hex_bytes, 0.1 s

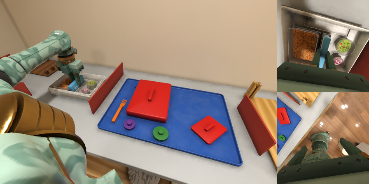R 322 168 -23, 0 100 0, 62 0 -78, 110. L -323 409 566, 1 100 0, 97 -1 -24, 17. Base. Head 52 40. Camera 461, 0 64 76, 100 0 0

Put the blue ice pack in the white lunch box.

80080080080080080000080680180D800800800C0A800800800800800
